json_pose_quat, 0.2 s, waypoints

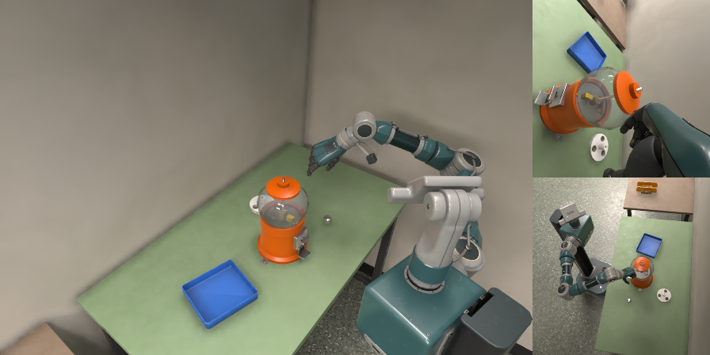R 566 -182 1144, 40 -10 -91, 22 98 -1, 37, tips 15 11 124, 15 82 126, 6 44 74, -10 40 66, -21 39 59. Base. Camera -162 555 1910, 64 -46 -61, -59 -81 -1
{"arm": {"position": [0.566, -0.182, 1.144], "rotation": [0.210, 0.105, 0.972, -0.029], "gripper": 0.037, "thumb": [0.015, 0.011, 0.124], "index": [0.015, 0.082, 0.126], "middle": [0.006, 0.044, 0.074], "ring": [-0.010, 0.040, 0.066], "little": [-0.021, 0.039, 0.059]}, "base": [0.000, 0.000, 0.000]}

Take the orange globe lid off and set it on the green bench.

{"arm": {"position": [0.563, -0.154, 1.170], "rotation": [0.271, 0.054, 0.961, -0.023], "ring": [-0.010, 0.040, 0.065]}}
